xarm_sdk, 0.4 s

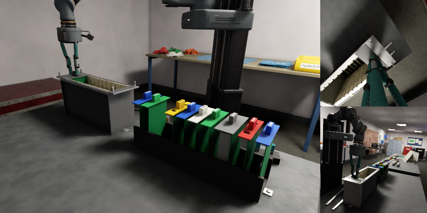R 696 83 203, 0 -1 -100, 71 -71 0, 20. Base. Camera 410 1101 408, -12 -93 -36, -99 12 2
arm.set_servo_cartesian([696.0, 82.9, 203.3, 179.8, 0.2, 45.0])
arm.set_gripper_position(131)
base.move(0.0, 0.0, 0.0)

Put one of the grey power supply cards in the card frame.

arm.set_servo_cartesian([694.0, 85.4, 207.3, 179.9, 0.3, 45.1])
arm.set_gripper_position(0)
base.move(-0.1, 0.1, 0.0)
